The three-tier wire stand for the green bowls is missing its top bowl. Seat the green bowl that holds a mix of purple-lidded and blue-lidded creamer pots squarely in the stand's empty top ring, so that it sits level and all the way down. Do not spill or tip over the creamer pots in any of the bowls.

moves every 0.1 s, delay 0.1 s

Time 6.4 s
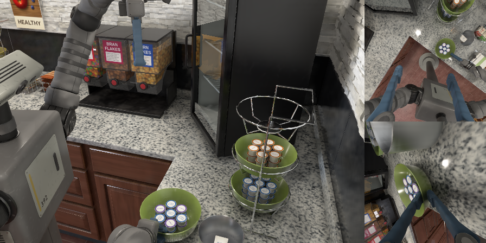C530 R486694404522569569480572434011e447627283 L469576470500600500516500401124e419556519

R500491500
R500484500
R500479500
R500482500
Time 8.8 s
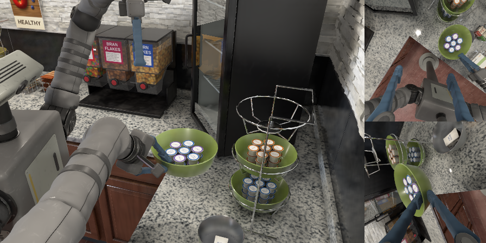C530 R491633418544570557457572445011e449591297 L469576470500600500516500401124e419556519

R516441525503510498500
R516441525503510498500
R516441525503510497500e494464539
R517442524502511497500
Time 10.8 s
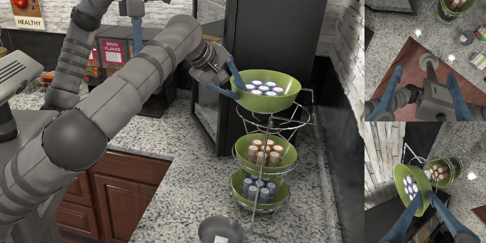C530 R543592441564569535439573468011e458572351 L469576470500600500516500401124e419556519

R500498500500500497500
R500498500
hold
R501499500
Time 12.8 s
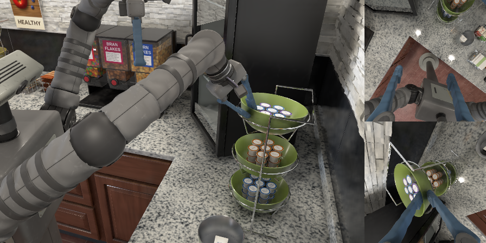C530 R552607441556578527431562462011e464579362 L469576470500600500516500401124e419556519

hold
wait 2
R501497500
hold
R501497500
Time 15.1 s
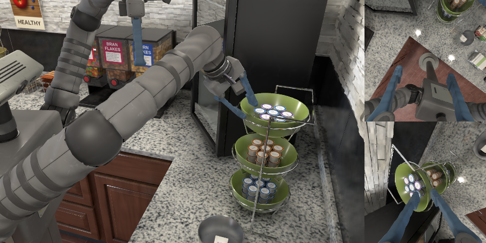C530 R549604440556578527431562462032e463577361 L469576470500600500516500401124e419556519

R466484480
R460482477500500501508
R458484476
R460486478500500501505
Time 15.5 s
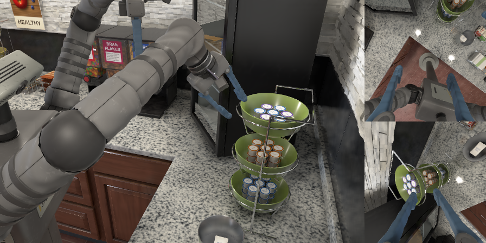C530 R537598433556578527432562462047e458571350 L469576470500600500516500401124e419556519

R464488480
R469490483499500501504
R475492487
R483494491
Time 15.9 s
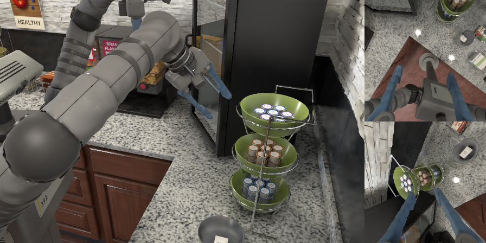C530 R525594426556578527431562462056e452566338 L469576470500600500516500401124e419556519

R491497495
hold
R499500500
hold
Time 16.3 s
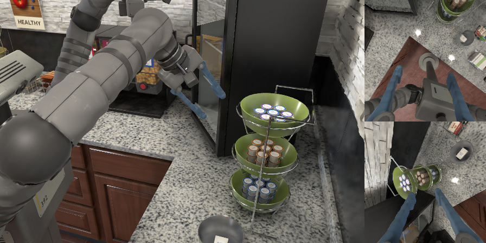C530 R522593425556579527431562462056e449565336 L469576470500600500516500401124e419556519

hold
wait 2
R499501500
hold
hold
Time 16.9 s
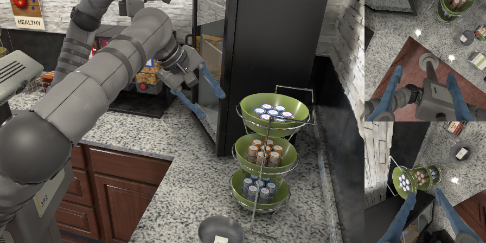C530 R521593425556579526431562462056e449565336 L469576470500600500516500401124e419556519

hold
hold
hold
hold
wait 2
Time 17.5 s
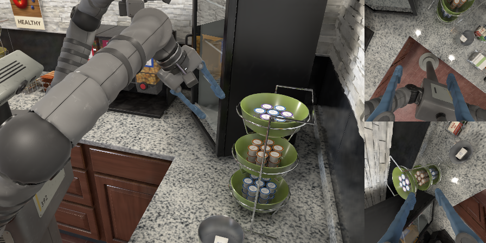C530 R521593425556579526431562462056e449565335 L469576470500600500516500401124e419556519

hold
hold
hold
hold
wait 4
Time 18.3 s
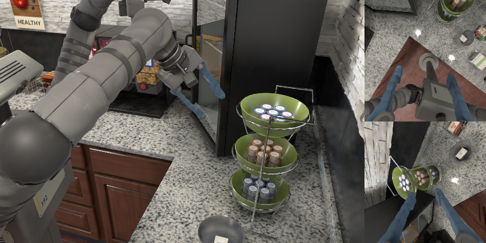C530 R521593425556579526431562462056e449565335 L469576470500600500516500401124e419556519

done
